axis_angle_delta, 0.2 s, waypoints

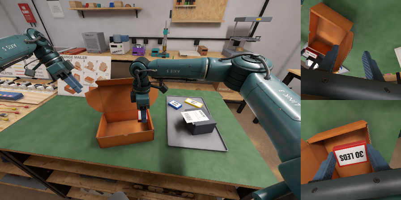R 481 -81 133, -1 -1 -100, -99 12 1, 63. L 622 183 224, -8 -41 -91, 96 20 -17, 50. Base. Camera 115 -21 471, 79 -20 -58, -24 -97 0

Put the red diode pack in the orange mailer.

right position: 1.3 6.7 -0.4; rotation: 0.22 -0.37 0.90 1.7; gripper: 5.1
left position: 0.0 0.0 0.0
base: 0.0 0.0 0.0
